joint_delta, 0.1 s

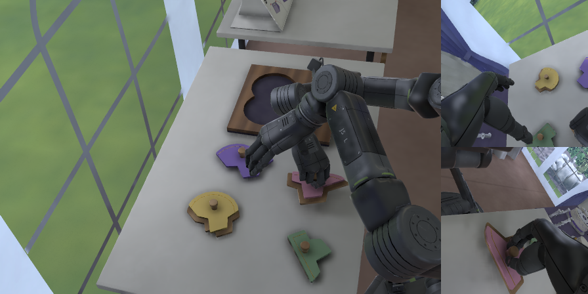R joints 63 46 -36 112 105 -100 -49, 395 -175 870, 0 0 -100, -34 94 0, 10, tips 15 31 125, 24 56 125, 7 54 125, -10 40 61, -21 39 54. L joints 128 5 -81 85 80 -97 79, 498 -76 1078, 0 0 -100, -100 0 0, 96, tips 15 12 123, 21 -106 124, 4 -106 125, -13 -107 122, -28 -104 102. Torso joints 173. Base. Camera 602 637 1905, 1 -68 -73, -99 8 -9

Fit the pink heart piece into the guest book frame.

R506508509503507501519490t500507499i499496499m500497498r500501498l500501499 B500500500
